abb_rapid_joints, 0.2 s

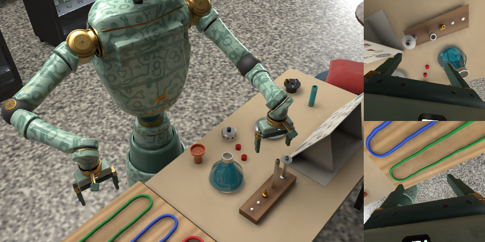R joints 51 68 -59 105 104 -101 64, 416 -390 213, 0 0 -100, 0 -100 0, 110. L joints 55 20 -36 67 87 -130 53, 561 237 203, -2 1 -100, -30 -95 0, 110. Torso joints 387. Base. Camera 1249 -501 1213, -66 35 -67, 52 85 -6
T_ROB_R: MoveAbsJ [50.8,68.2,-58.7,104.6,103.9,-101.0,64.3], vmax, fine, tool0;
T_ROB_R: g_MoveTo 110.0;
T_ROB_L: MoveAbsJ [54.5,19.8,-36.3,67.4,87.0,-129.8,52.7], vmax, fine, tool0;
T_ROB_L: g_MoveTo 110.0;
Set_torso [387.0];
Set_base [0.0,0.0,0.0];

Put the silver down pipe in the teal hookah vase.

T_ROB_R: MoveAbsJ [50.8,68.2,-58.7,104.6,103.9,-101.0,64.2], vmax, fine, tool0;
T_ROB_L: MoveAbsJ [59.0,19.2,-35.2,55.3,80.5,-121.7,37.7], vmax, fine, tool0;
Set_base [-0.1,0.0,0.0];
